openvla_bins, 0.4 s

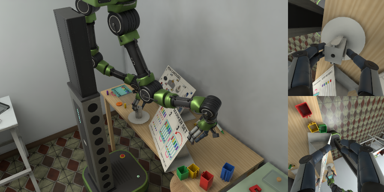R 250 219 1184, -42 76 49, -79 -4 -61, 24, tips 0 -21 145, 12 20 146, -12 20 146. L -40 96 1796, -17 90 39, 70 -17 69, 49, tips 0 33 145, 12 -32 147, -12 -32 147. Base. Camera 1169, -3 -83 -56

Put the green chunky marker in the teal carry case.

128 128 128 128 128 128 49 128 128 128 128 128 128 128 128 128 145 109 154 128 128 128 69 128 128 128 128 128 128 128 128 128 128 128 128
